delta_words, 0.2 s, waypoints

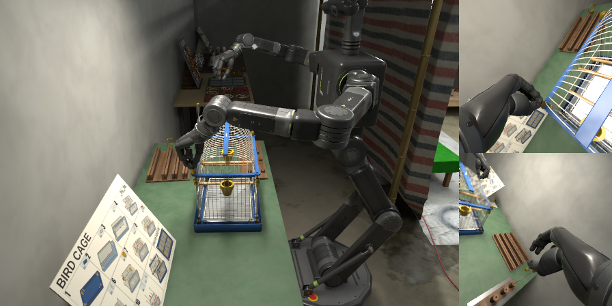R -47 378 1592, -26 94 -22, -72 -35 -60, 17, tips 15 31 124, 24 63 125, 7 63 125, -10 41 65, -21 39 60. L -125 492 922, 0 100 0, 90 0 -43, 0, tips 15 -45 124, 24 -51 125, 6 -52 125, -9 -40 58, -21 -40 53. Base. Camera 752, -1 44 90, 100 2 0

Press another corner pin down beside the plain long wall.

R right 0 tipaway 0 open 1t500500500r500500500l500500500 L up 3 open 1t501508500i500492500m500493500r500500504l500500503 B500500500
